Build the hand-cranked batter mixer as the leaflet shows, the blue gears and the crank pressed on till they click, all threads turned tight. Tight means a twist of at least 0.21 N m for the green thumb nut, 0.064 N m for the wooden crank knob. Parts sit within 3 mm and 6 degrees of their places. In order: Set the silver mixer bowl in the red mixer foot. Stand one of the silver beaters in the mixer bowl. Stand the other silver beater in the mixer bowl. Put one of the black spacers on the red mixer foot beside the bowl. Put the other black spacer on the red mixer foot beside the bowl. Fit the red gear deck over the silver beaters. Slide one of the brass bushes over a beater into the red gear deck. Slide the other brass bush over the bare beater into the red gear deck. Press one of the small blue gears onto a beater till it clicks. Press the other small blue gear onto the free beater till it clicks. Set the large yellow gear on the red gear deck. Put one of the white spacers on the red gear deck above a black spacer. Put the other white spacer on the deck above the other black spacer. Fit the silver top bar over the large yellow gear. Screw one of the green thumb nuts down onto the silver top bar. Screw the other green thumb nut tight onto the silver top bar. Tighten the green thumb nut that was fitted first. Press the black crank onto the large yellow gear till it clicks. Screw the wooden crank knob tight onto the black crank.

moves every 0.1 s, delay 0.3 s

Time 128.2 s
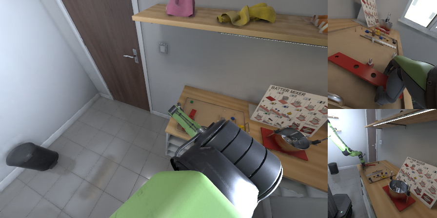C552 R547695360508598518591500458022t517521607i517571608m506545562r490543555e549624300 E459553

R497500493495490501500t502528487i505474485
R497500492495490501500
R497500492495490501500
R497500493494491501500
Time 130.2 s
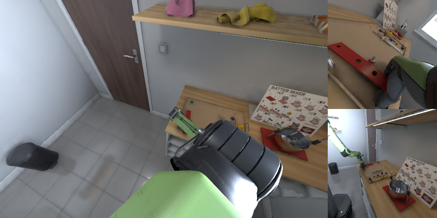C552 R545697353500600502599500486034t515513609i515582611m506543573r490541565e553626294 E459553

R500491500500496500500
R500481502499494499500
R500475512499499497500
R500474524498508495500
R500476534498514495500
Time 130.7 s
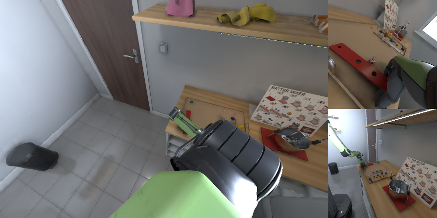C552 R545694353500600502599500489034t515513609i516580610m506543574r490540566e554625294 E459553

R500479538498516496500
R500482537499515498500
R501483534499514499500
R501485529500513500500
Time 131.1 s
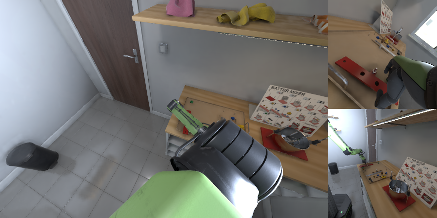C552 R545684363506600499597494478034t515513609i516580610m506544574r490540566e551622303 E459553

R500487526501512501500
R499489522502510501500
R500490518502508502500
R500493513501507502500
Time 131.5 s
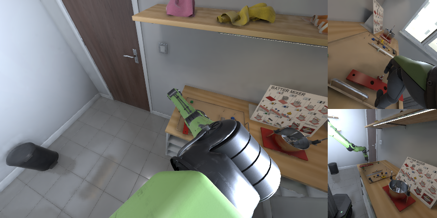C552 R545678376506600497591493459034t515513609i516580610m506544574r490540566e540614319 E459553

R499495509501506502500
R499496506500504501500
R499497503500503501500
hold
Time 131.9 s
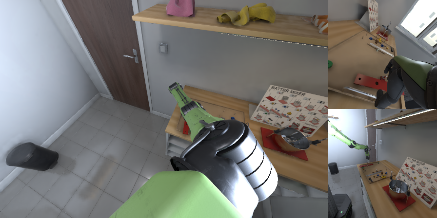C552 R545675383503600498586496448034t515513609i516580610m506544574r490540566e534606328 E459553

hold
hold
B500500502
B500500511
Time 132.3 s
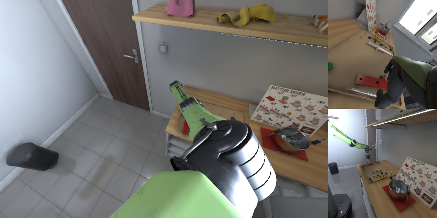C552 R544674385502600498584497445034t515513609i516580610m506544574r490540566e531602331 E459553

B500500525
R498500500 B500500539
B500500551
B500500561
R499499499 B500500569
